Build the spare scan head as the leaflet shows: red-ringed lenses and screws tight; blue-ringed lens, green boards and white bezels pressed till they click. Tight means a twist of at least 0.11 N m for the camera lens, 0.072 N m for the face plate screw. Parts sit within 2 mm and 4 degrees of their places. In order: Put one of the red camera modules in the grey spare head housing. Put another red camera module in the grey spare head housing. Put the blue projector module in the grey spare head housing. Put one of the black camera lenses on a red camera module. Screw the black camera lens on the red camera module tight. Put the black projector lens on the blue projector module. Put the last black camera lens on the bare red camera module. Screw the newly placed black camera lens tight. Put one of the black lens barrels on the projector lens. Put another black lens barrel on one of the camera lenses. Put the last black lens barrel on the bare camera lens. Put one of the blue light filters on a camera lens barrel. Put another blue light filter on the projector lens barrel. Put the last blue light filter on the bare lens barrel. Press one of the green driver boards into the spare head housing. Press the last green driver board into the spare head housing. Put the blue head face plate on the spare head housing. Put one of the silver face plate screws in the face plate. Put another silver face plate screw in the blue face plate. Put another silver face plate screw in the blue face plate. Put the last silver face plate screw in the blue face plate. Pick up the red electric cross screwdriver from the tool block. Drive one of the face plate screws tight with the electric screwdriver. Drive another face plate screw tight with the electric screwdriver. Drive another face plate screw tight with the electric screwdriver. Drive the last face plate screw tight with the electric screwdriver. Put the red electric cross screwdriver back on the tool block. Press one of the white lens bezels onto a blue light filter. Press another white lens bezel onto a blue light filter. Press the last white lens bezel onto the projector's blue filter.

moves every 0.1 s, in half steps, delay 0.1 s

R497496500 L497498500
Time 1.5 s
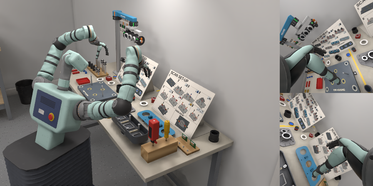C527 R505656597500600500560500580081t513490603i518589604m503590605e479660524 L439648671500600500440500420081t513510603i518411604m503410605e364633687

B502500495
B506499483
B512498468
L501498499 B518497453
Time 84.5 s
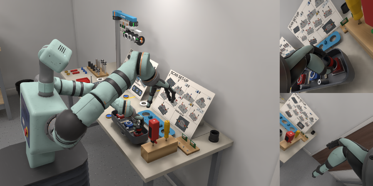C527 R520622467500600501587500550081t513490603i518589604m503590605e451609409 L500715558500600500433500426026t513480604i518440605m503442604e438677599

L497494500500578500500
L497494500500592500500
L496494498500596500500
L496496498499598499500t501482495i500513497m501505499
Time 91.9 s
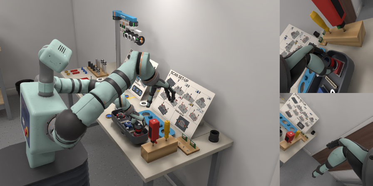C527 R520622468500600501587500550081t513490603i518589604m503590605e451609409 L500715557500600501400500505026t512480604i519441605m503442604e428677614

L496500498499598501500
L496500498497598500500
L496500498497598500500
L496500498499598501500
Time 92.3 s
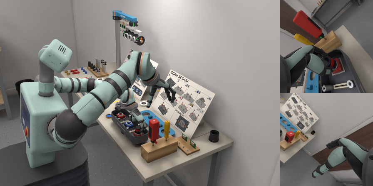C527 R520622468500600501587500550081t513490603i518589604m503590605e451609409 L500715557500600501430499572026t512480604i519441605m503442605e426677617

L496500498499598501500
L496500498499598501500
L496500498499598501500t503483496i498511497m501504499
L496500498500598500500
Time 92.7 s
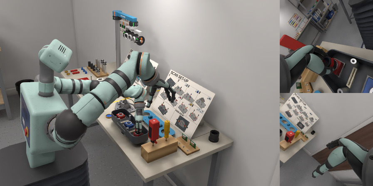C527 R520622468500600501587500550081t513490603i518589604m503590605e451609409 L500715557500600500498500600026t512480604i519441605m503442604e435675607

L496500498500590500500
L494500500501578501500m500503499
L493500498503552500500i500511497
L493500498501522499500
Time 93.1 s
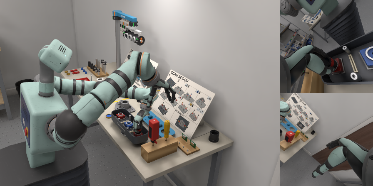C527 R520622467500600501587500550081t513490603i518589604m503590605e451609409 L500715557500600499561501579027t513481604i517441605m503443604e445668586

hold
Lt500481495
L496496501500500500500
hold
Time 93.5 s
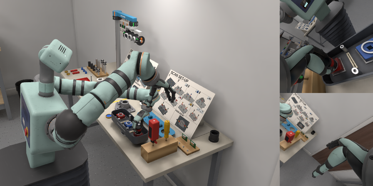C527 R520622468500600501587500550081t513490603i518589604m503590605e451609409 L500715557501600499569500573026t513481604i518442605m503443604e446667583

hold
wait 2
L494498500t500490498i500507499m500502500
L493500498t500499500i500501500m500501500
L493500498501500501500t500501500i500499500m500499500
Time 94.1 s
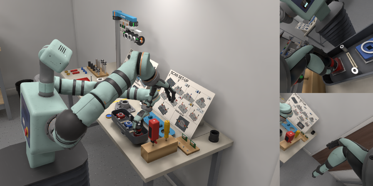C527 R520622468500600501587500550081t513490603i518589604m503590605e451609409 L500715557501600499569500573027t513481604i518441605m503442605e446667582

Lt500501500i500498500m500498500
Lt500501500i500497500m500497500
Lt500501500i500497500m500496500
Lt500505500i500494500m500493500
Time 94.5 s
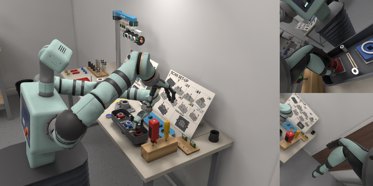C527 R520622467500600501587500550081t513490603i518589604m503590605e451609409 L500715557500600500568500573032t513484605i518439605m503440605e447667582

L496496501t500506499
Lt500504500
Lt500501500m500498500
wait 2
L494498500500486500500
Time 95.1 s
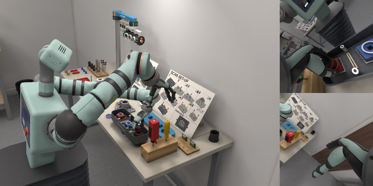C527 R520622467500600501587500550081t513490603i518589604m503590605e451609409 L500715557500600500569500573043t513489604i518433605m503433605e447667581

L494498500501454501500
L494496503501426501500
L496496504500412500500
L496498501499404499500
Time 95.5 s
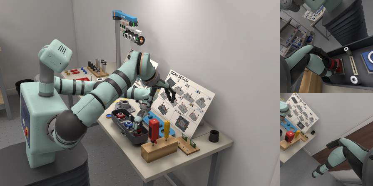C527 R520622467500600501587500550081t513490603i518589604m503590605e451609409 L500715557499600501542499591043t513489604i518433605m503433605e442671594

L496498501499402499500
L497496500499402499500
L497496500496402498500
L499498501496402498500
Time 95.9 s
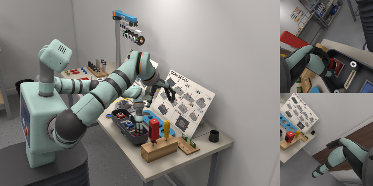C527 R520622468500600501587500550081t513490603i518589604m503590605e451609409 L499715557499600502470498595043t513489604i518433605m503433605e431677612

L499498501499402499500
L497496500499404499500
L497496500499404499500
L499498501500402500500
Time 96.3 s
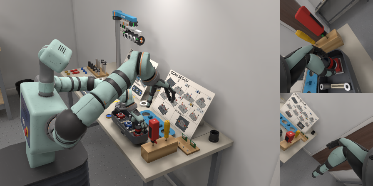C527 R520622468500600501587500550081t513490603i518589604m503590605e451609409 L500715557499600500413499549043t513489604i518433605m503433605e426674619

L499496501501402499500
L499496501501404499500
L499496501501404499500
L497496503501408499500
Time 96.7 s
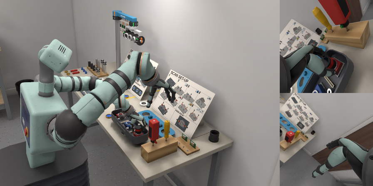C527 R520622467500600501587500550081t513490603i518589604m503590605e451609409 L500715557500600498403499476043t513489604i518433605m503433605e432672613

L497496503503420500500
L496496501503442500500
L497496500503472500500
hold
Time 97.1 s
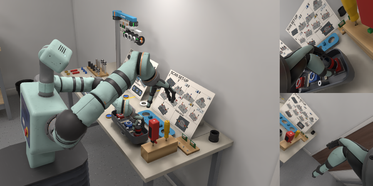C527 R520622467500600501587500550081t513490603i518589604m503590605e451609409 L500715558501600499433500426043t513489604i518433605m503433605e439668602

hold
hold
Lt500494500i500505500m500504500
hold
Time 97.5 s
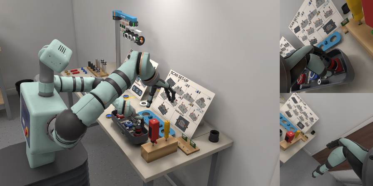C527 R520622468500600501587500550081t513490603i518589604m503590605e451609409 L500715558501600500435500424043t513489604i518433605m503433605e440667601

Li500505500m500504500
L496496501499500501500t500496500i500505500m500504500
Lt500496500i500504500m500504501
Lt500499500m500504501
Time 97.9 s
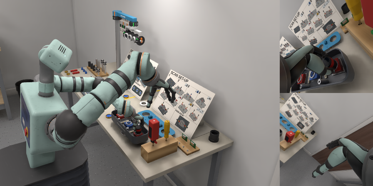C527 R520622467500600501587500550081t513490603i518589604m503590605e451609409 L500715557500600499435500424032t513483605i518439605m503438605e440667601

Lt500494499i500504499m501500500
Lt501486497i499508498m500502499
Lt501480495i499513497m500504498
Lt502481495
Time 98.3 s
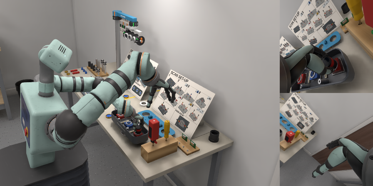C527 R520622467500600501587500550081t513490603i518589604m503590605e451609409 L500715558500600499435500424028t513481604i518440605m503441605e440667601

Lt502480494i499515496m500506498
L499498501i499516496
L499498501500516500500
L499496501501546501500
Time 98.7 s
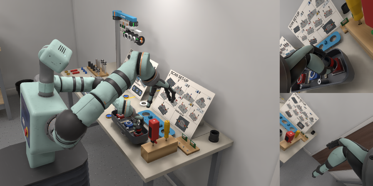C527 R520622467500600501587500550081t513490603i518589604m503590605e451609409 L500715557500600499433500425026t513480604i517441605m503442605e440667601

L499496501501572501500t502482495i500514496m501504499
L497498500500588500500t501483496i500513497
L497498500499596499500t501485496i500512497m501503499
L497498500497598500500t501486496i500511497
